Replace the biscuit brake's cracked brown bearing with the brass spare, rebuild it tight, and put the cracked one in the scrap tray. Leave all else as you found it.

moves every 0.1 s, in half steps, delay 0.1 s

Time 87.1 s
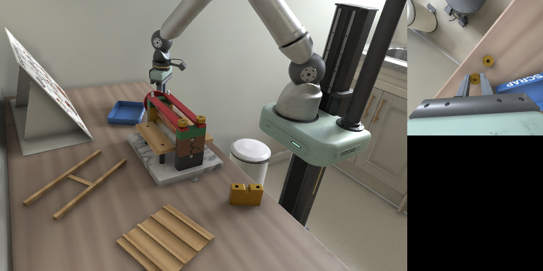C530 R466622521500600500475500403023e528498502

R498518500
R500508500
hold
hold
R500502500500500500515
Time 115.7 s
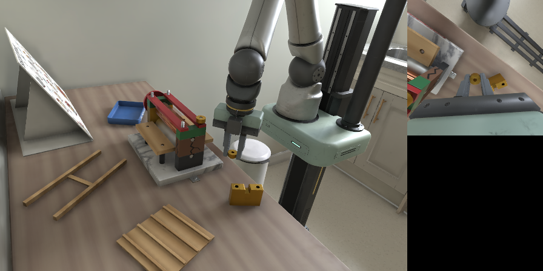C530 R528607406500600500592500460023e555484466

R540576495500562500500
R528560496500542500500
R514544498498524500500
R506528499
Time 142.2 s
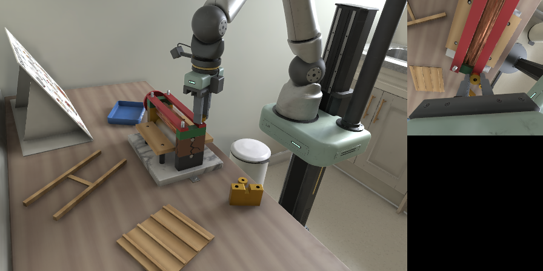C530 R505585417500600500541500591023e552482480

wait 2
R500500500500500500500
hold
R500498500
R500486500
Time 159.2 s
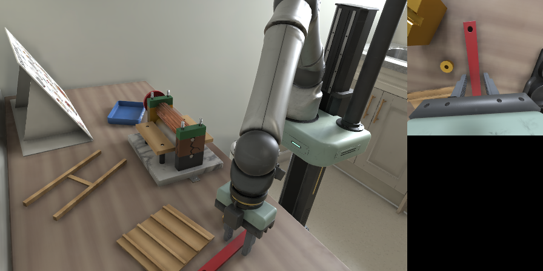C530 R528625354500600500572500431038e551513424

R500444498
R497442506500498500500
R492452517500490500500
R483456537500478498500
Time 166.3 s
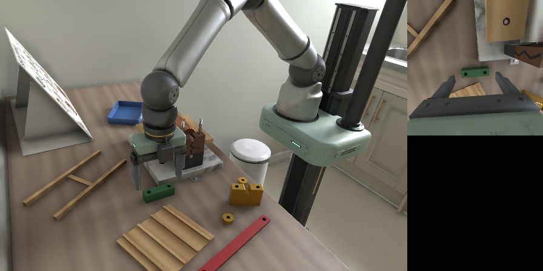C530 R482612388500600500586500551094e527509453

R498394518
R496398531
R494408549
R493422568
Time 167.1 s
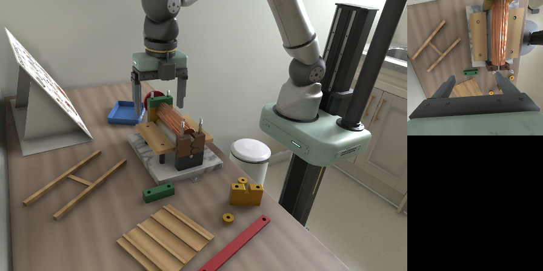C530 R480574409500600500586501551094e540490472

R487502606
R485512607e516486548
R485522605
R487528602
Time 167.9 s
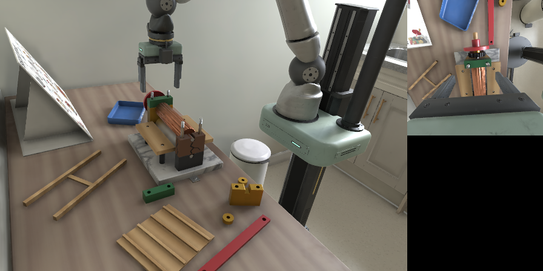C530 R474581453500600500586500551094e547484490

R499544508
R498544502
R500534500
R500522500
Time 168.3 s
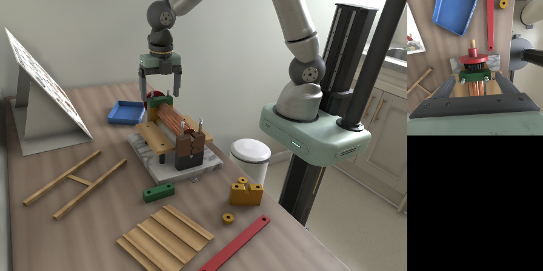C530 R474591457500600500586500551094e543486491

hold
hold
R500500498500500500460
R500500498500500500460
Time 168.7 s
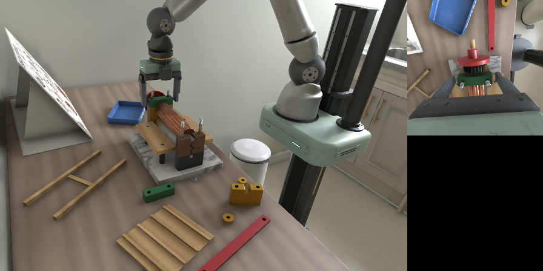C530 R474594457500600500586500551094e542487491

R500500500500500500460
R500500500500500500490
R500500500500500500490
R500500500500500500490
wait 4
R500486500
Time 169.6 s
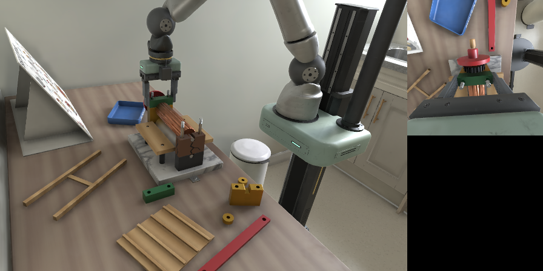C530 R473594457500600500586500551075e542487491

R500470500
R500454500
R500442500
R500438500
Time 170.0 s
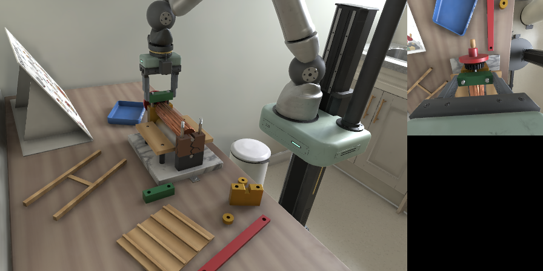C530 R473588457500600500586500551075e545485491

R500440502500502500500
R504456514500516500500
R510470527500536500500
R516486544500558500500
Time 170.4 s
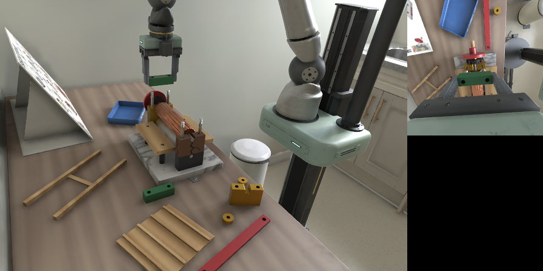C530 R474576458500600500588500547075e551482491

R519496556500576500500
R520510562500584498500
R520522564500584498500
R520538564502584500500
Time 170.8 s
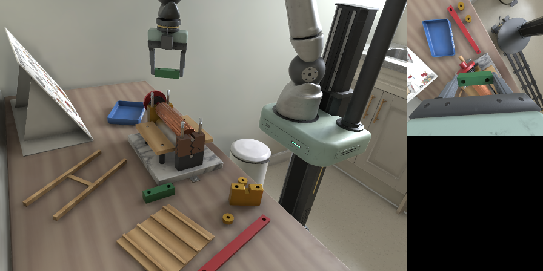C530 R478575469500600500600500495075e557479492

R522554562502582500500
R519570554500574500500
R516584548500566500500
R513592539502552500500
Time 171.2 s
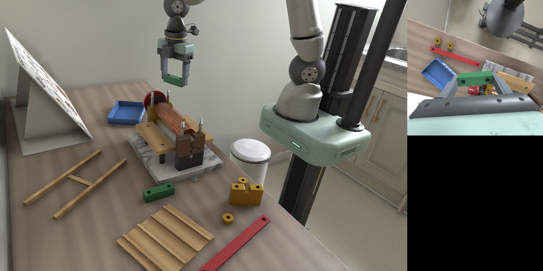C530 R482587483500600500578500438075e557479493

R510596529502538500500
R507598519500526500500
R504594514500518500500
R503578506
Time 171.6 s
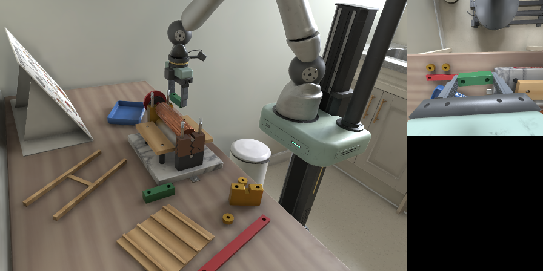C530 R485609490501600500555500416075e546484494

R502560502500502502500
R500538500
R500518500
R500504500
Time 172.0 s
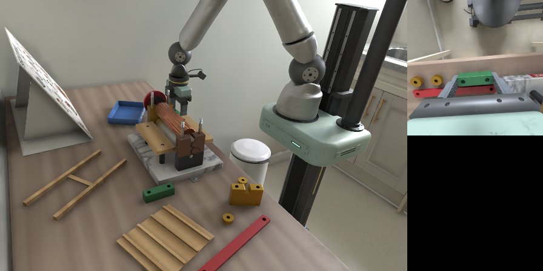C530 R485623491500600501552500414075e537490494

hold
hold
R500500500500500500519
hold
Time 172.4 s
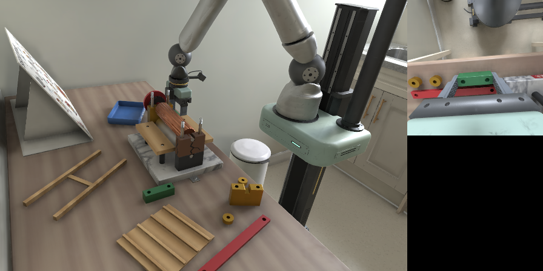C530 R485624490500600501552501414078e536491494

hold
hold
R500492500
R500480500
R500458500
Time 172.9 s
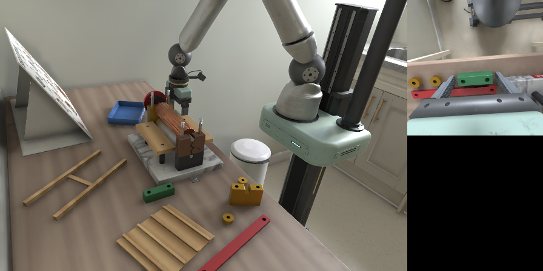C530 R485623490500600501552501414094e537490494

R500434498
R499414494500496500500
R498404488500488498500
R499402478500478498468
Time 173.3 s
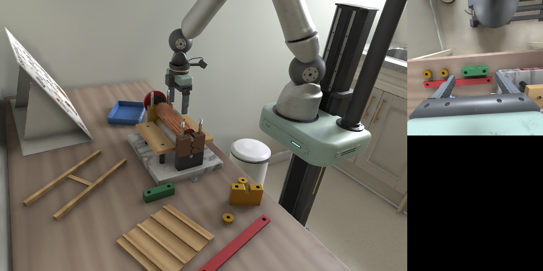C530 R485610490500600501553501415094e546484494

R500404466500468500500
R498414450500454500500
R496426434500438500500
R494444422500426498500
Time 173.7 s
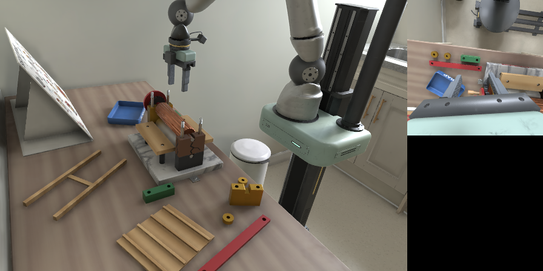C530 R484589482500600500572501431062e558479492

R495462416500420498500
R495482412500416500500e485506496
R494498410500414500500
R493510414498418500500
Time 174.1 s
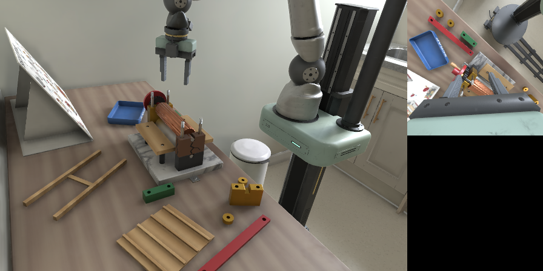C530 R483580464500600501599500484062e559479490

R493522416498422500500
R495528430500434500500
R496532452500454500500
R499538474498474500500
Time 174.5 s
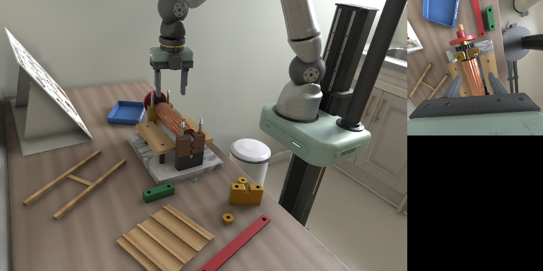C530 R482584446500600500591500541062e550482487

R501550490
R500556498
R500550500
R500538500
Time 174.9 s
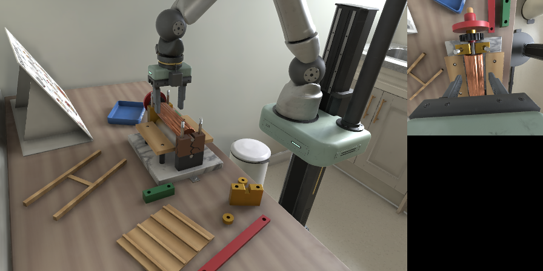C530 R482594443500600500586500552062e544486486

R500524502
R500512502
R500504500
R500500500500500500460
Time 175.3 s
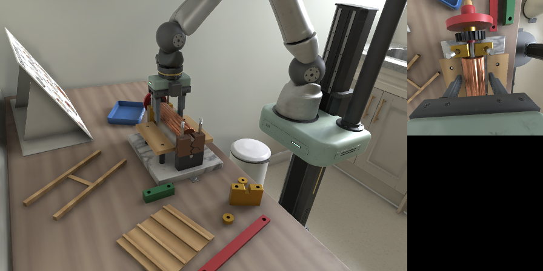C530 R482600443500600500586500551062e541487486

R500500500500500500460
R500500500500500500460
R500500500500500500490
R500500500500500500490
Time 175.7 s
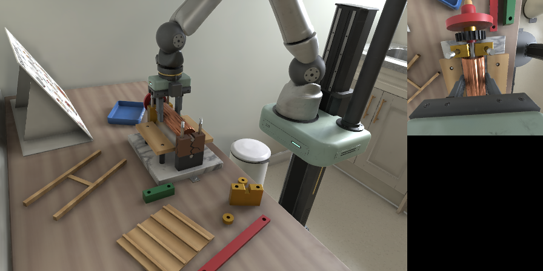C530 R482600443500600500586500551044e541488486

R500500500500500500490
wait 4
R500486500
R500468500
R500446500
R500428500
R500426500
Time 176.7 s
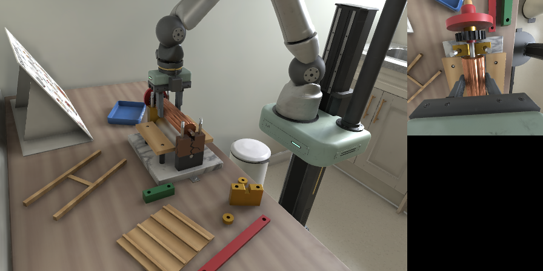C530 R482595443500600499586500551044e544486486

R500428500
R500430500
R496432502
R486450518502506500500
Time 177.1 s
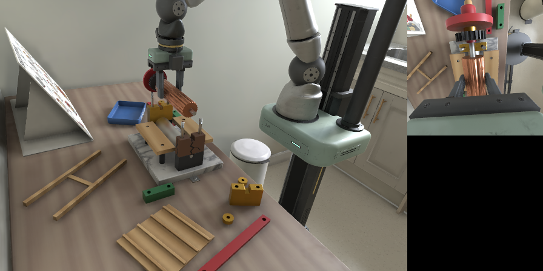C530 R482580443500600499586500551044e551482487

R473472538502514500500
R456492562502522500500
R446502580502528500500
R439508587502530502500
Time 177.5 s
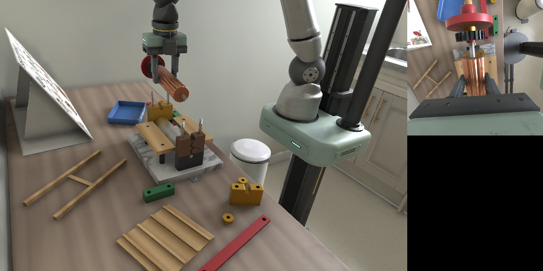C530 R476574451501600501590499543044e551482489

R439514587502530502500
R439518587502530500500
R439520587502530500500
R440522586504530499500
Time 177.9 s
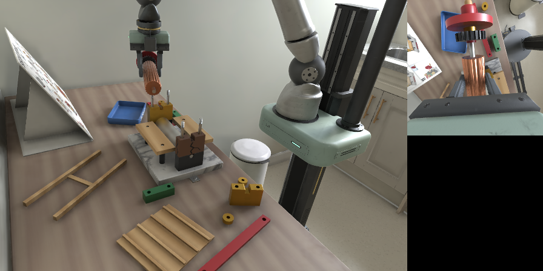C530 R462578470501600501598498520044e543486494

R441524586504530499500
R440528584502530502500
R442530582502530502500
R442532582504528501500
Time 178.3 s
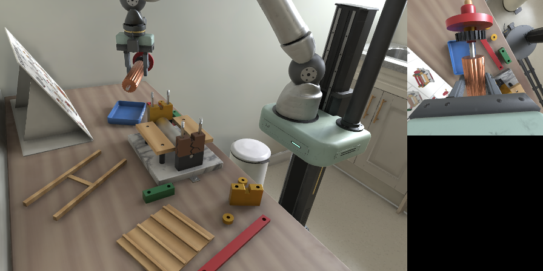C530 R449585489502600503600498497044e532494499

R442536582504528501500
R444540580504528501500
R445542578502528500500
R445548576502526500500
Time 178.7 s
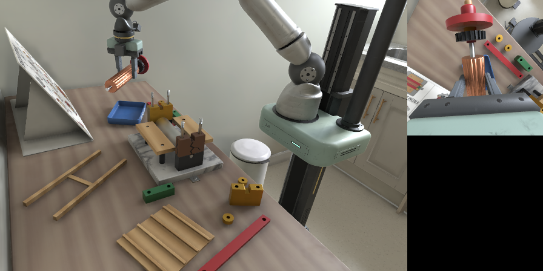C530 R436594507502600505597499475044e520506504

R449556571502524502500
R456564562502522502500
R462568551504518501500
R476562533502512502500
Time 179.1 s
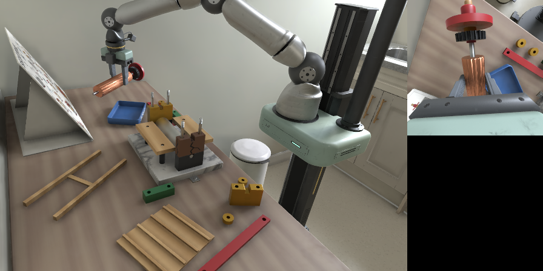C530 R425607523504600505590499457044e509524509

R490548513
R497526504
R500512500502500500500
R500500498
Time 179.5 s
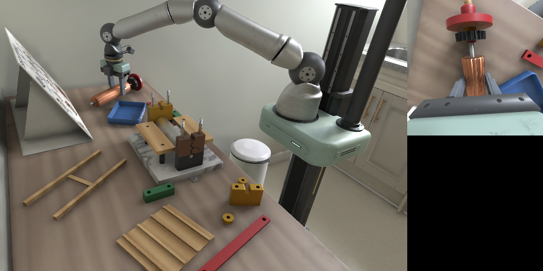C530 R421620528503600505588500452044e505534511

hold
hold
R502494500
R502500500500500500518
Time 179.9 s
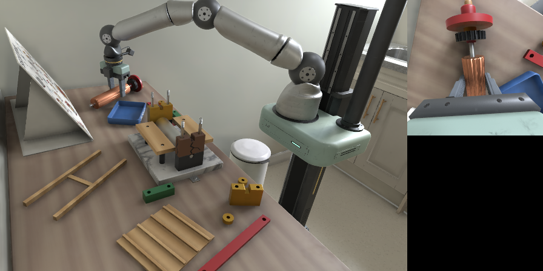C530 R421621528503600506588500452044e505534511

hold
hold
hold
R502500500
R500486500
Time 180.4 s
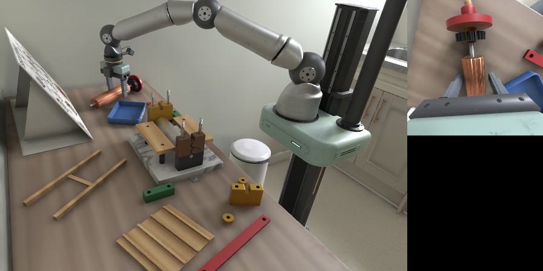C530 R421620528503600506588500452062e505534511

R500470500
R500452500
R502438498
R507420491500502500500
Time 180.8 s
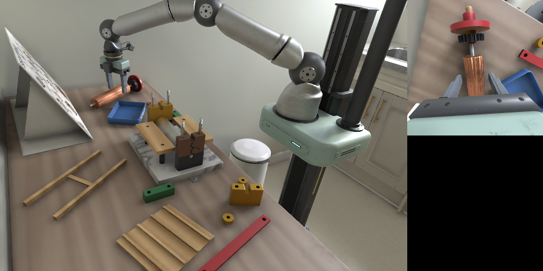C530 R421614528503600506588500452062e506531511

R513410478500504500500
R529416458500506500500
R543428440500508500478
R551442427498510500500e549420476
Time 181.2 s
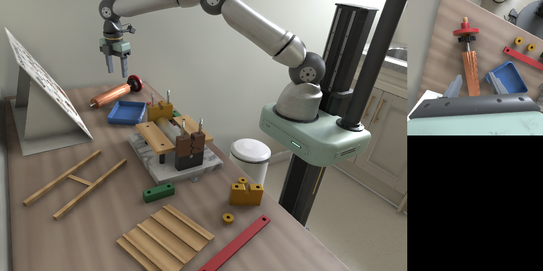C530 R425596523503600506586501449062e511520508

R554456420498510500500
R556466418498510500500
R559472414498510500500
R559478412498512500500
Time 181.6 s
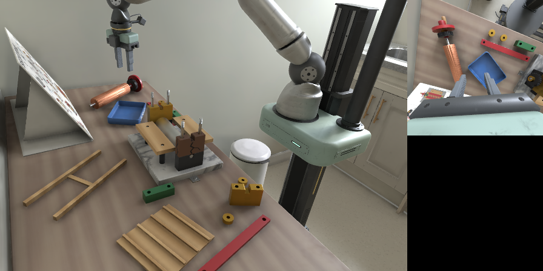C530 R437586506502600505582501443040e522503501

R559482412498512500500
R561488411500512500500
R561492411500512500500
R559494412498512500500
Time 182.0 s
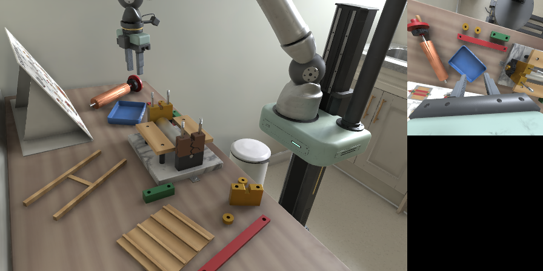C530 R450582486502600504576501436040e534492493

R559494412498512500500
R561496411498512500500
R561500411498510500500
R559504412498510500500
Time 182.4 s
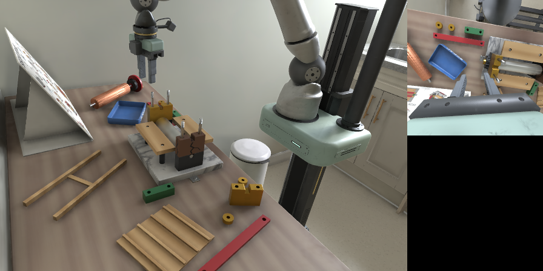C530 R464581466501600503570501429040e543486486

R559504410498512500500
R561506411498512500500
R561508411498512500500
R559510412498512500500
